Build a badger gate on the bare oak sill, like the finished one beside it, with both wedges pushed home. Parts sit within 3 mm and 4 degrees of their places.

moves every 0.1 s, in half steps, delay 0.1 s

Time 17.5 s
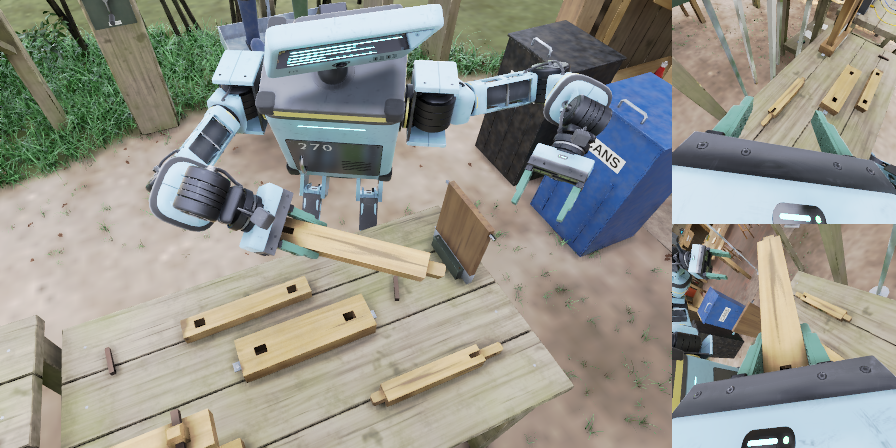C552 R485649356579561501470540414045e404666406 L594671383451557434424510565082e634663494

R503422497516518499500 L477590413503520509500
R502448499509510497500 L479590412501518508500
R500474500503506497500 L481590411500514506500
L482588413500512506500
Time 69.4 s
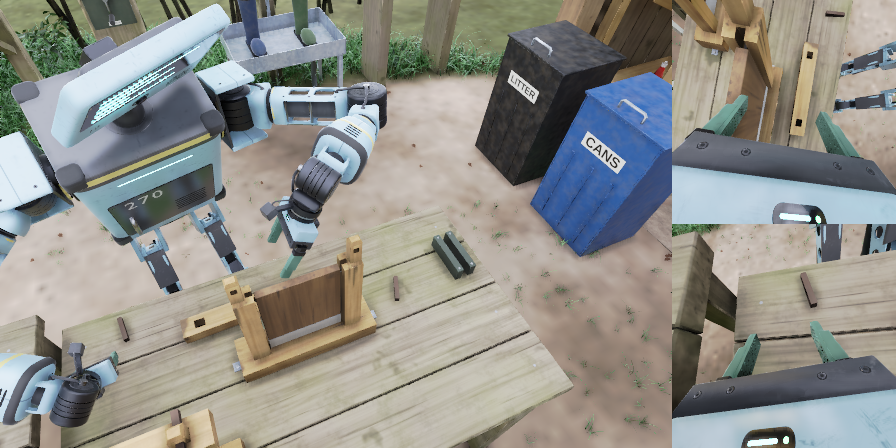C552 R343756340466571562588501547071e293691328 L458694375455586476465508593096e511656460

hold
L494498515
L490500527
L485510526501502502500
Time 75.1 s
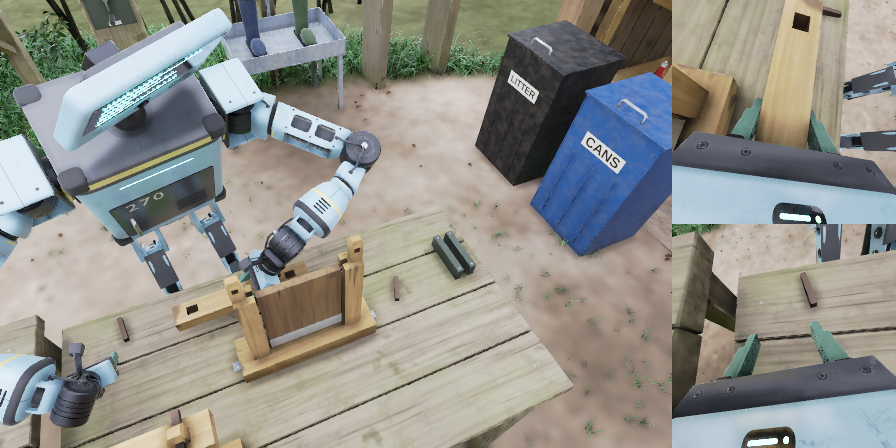C552 R343756340466571562588500547071e292692328 L427745381437573473461500592056e508687456

L540394489e514448516
L549388490e513444521
L552386491e512446523
L552386493e509450522
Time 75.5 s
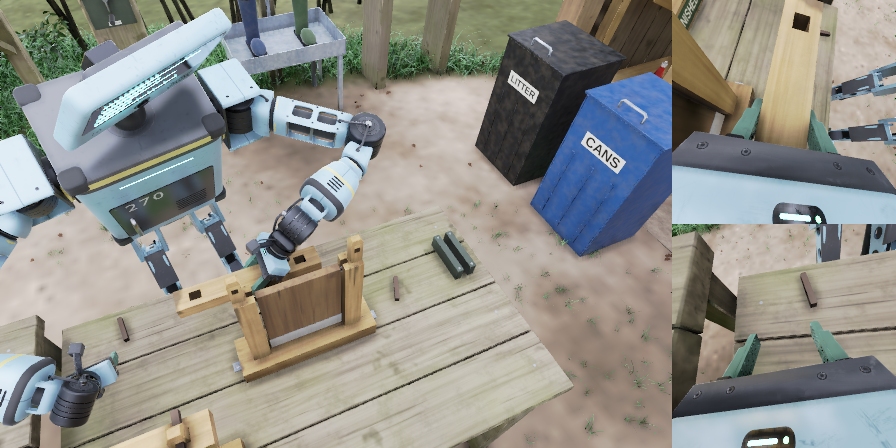C552 R343756340466571562588500547071e292692328 L436725380437573474462500593056e510678459

L551386496e507452521
L550386498500502500500e504454518
L550384498e503456514
L548382499e502454512
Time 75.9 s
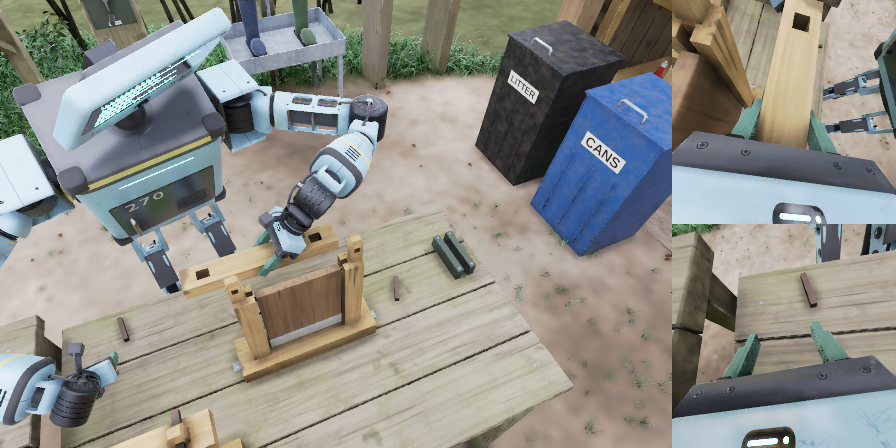C552 R343756340466571562588500547071e292692328 L446701379436573475464500593056e512668464

L545384502
L545384502
R500500500 L542394499
L536408494
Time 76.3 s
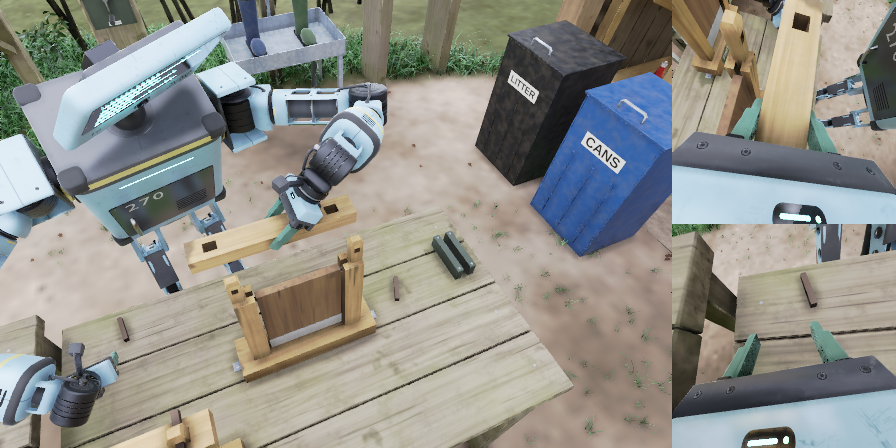C552 R343756340466571562588501547071e292692328 L457674380436573475464500593056e511657465

L525436487
L518462485
L511484490
hold
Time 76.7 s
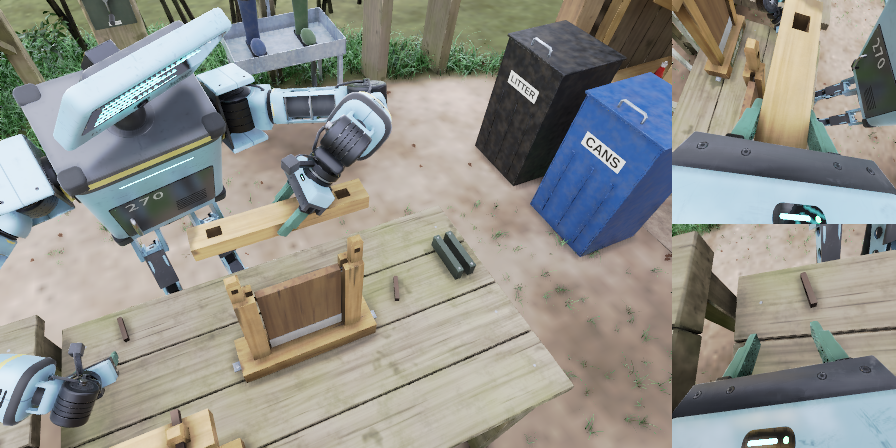C552 R343756340466571562588501547071e292692328 L462665377436573475464500593056e511654461

L500498500
Le500492506
hold
hold
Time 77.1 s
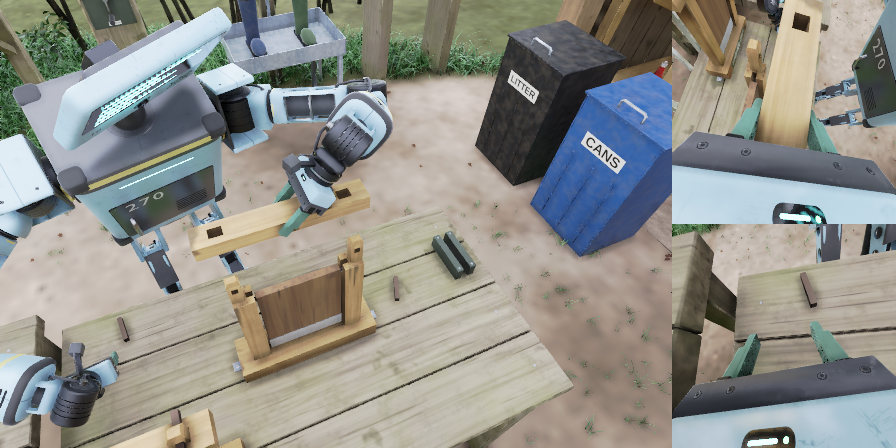C552 R343756340466571562588501547071e292692328 L462665377436573475463500593056e511653462

L507500483
L513502464
L518504446498498501500
L521506438
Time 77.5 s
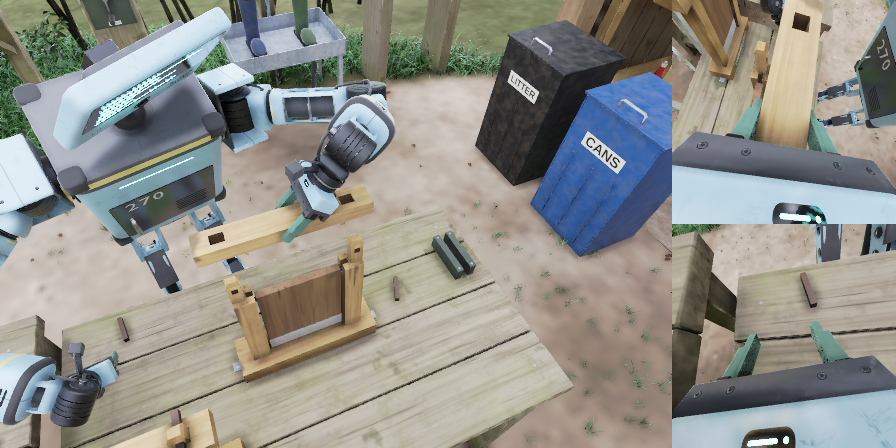C552 R343756340466571562588501547071e292692328 L463665372436573475464500593056e510653458

L521506444
L518506454
L511512471
L506518487
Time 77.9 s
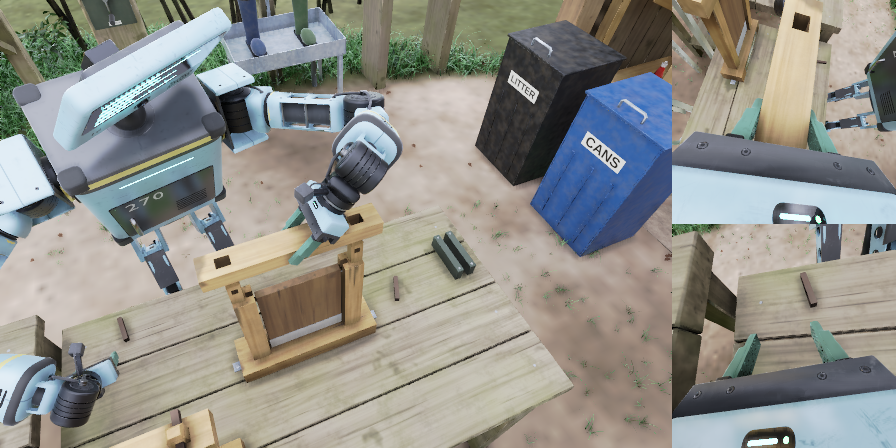C552 R343756340466571562588501547071e292692328 L468667361436573474463501593056e508654449

L501520497
L500516500
L501516502
L501514502
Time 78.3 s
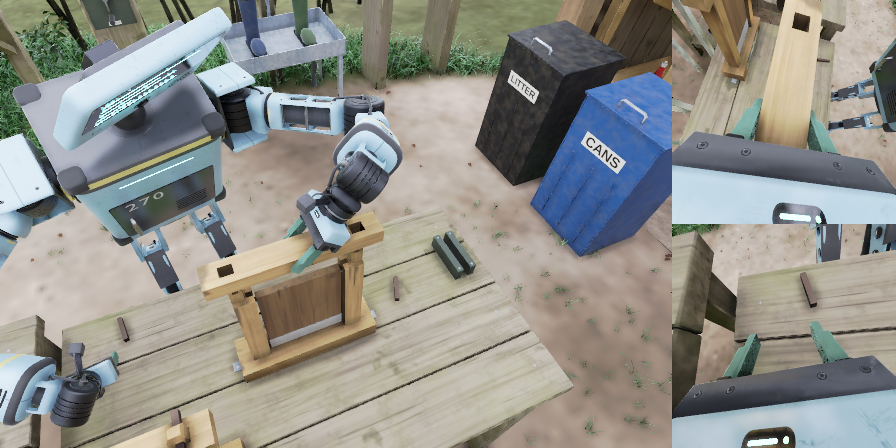C552 R343756340466571562588501547071e292692328 L468672360437573474462501593056e508656448

L500516500
L500524500
L500532500e503506509
L501536502e503510509
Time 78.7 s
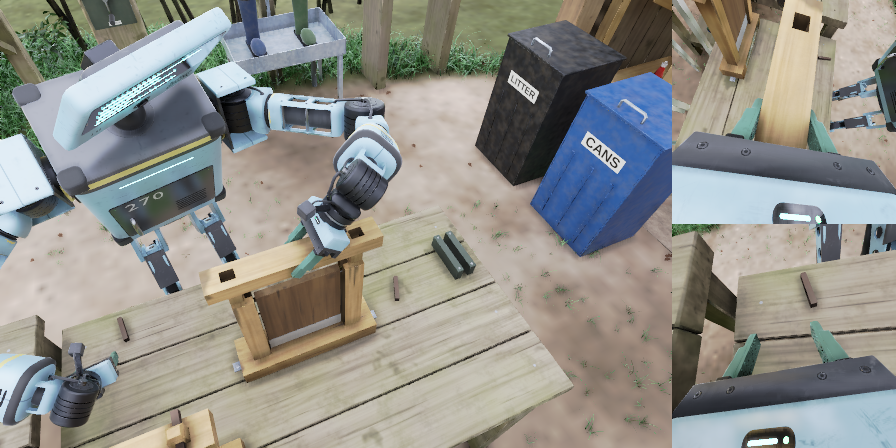C552 R343756340466571562588501547071e292692328 L468676360436573474463501593056e508658448

L503538501e503516503
L502540499e503518503
L501536502
L500526500
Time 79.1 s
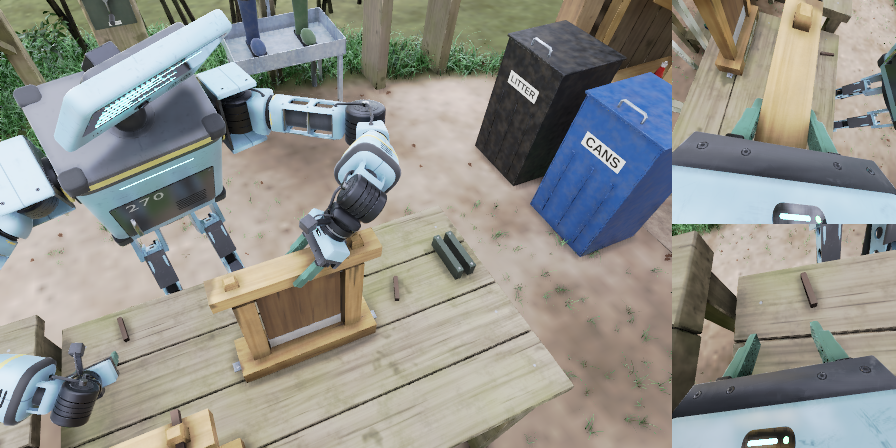C552 R343756340466571562588501547071e292692328 L468685360436573474463500593056e509661450

L500520500
L502516499
hold
hold
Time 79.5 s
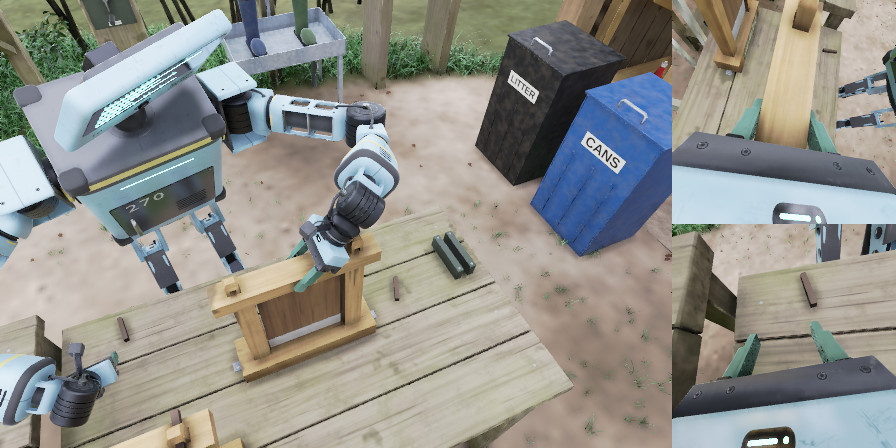C552 R343756340466571562588500547071e292692328 L468689360437573474463501593056e509663450

hold
L502498499500500500500
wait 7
L500500500500500500516
hold
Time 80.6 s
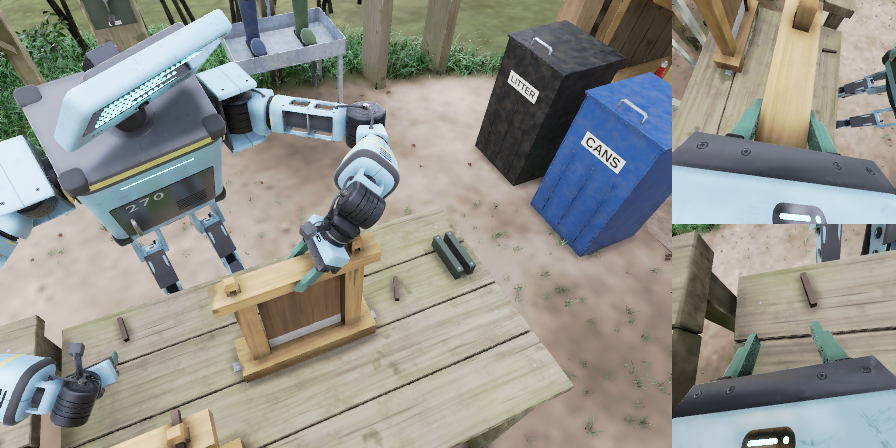C552 R343756340466571562588500547071e292692328 L468689360437573474463500593056e509663450

hold
hold
R501500504500500500473 L503498501500500500510
R507502515503500501500 L510488505
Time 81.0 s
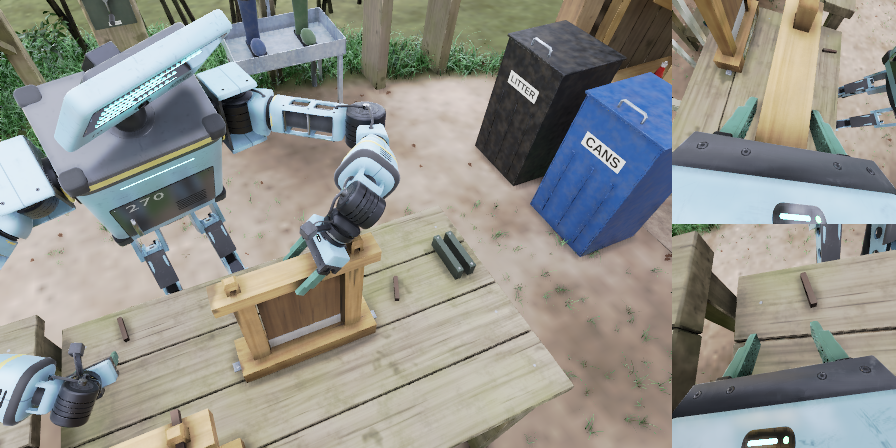C552 R343756340466571562588501547062e292692328 L468689360437573474463500593082e509663450

R514502529506500500500 L522476509
R523496549509498503500 L534464512
R527490561513496506500 L539454515
R525492563513494508500 L544448517
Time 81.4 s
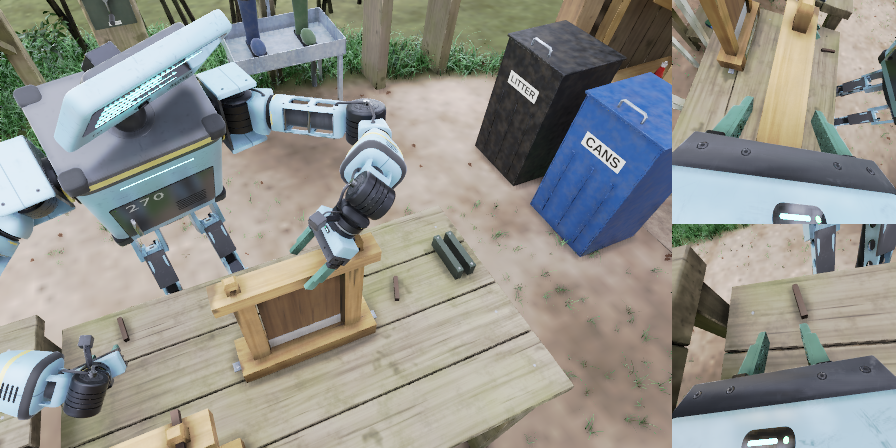C552 R348755349464566566587500549044e295695327 L474681362437573474463501593082e510660452

R519496557513492508500 L539448516
R509504541511494509500 L520448508500498500500
R502510525508496506500 L500454500
R497510509 L492462496
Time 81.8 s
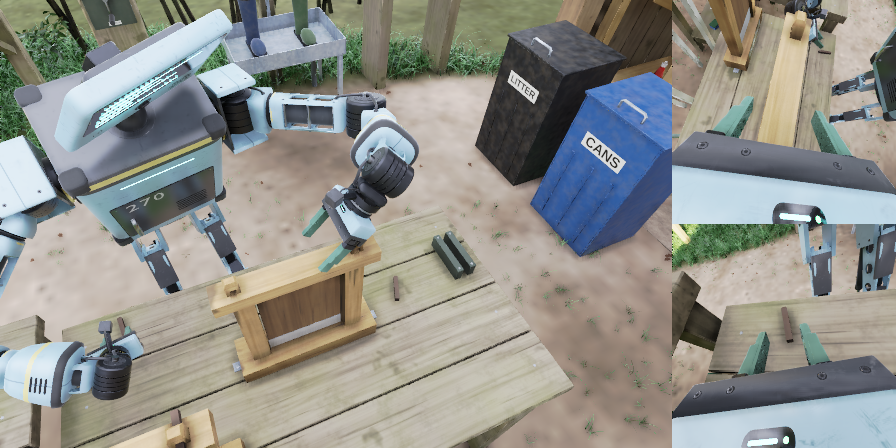C552 R350756358457559569585501552044e300699327 L479672365437573474462501593082e510657452

L495472497
R500500500 L497484499500502500500
L500494500
hold
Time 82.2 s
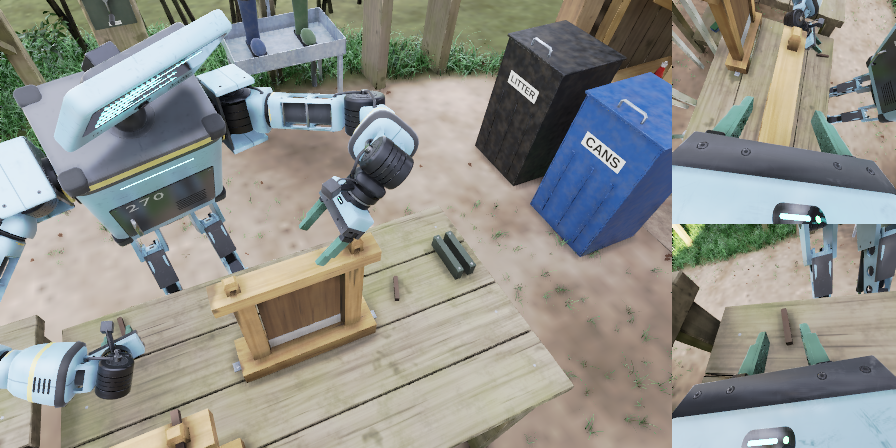C552 R350757359457558569585500553044e301700328 L478667364437573474463500593082e509654450

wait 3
L500502500
hold
hold
R498504501
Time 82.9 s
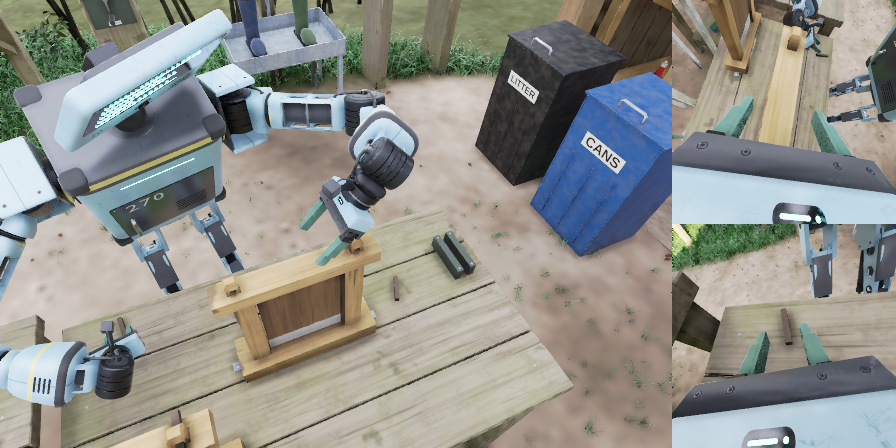C552 R350757359457558569585500553044e301700328 L478667364437573474463500593082e509654451

R496520508
R491536516500498500500
R488548521
R486550522
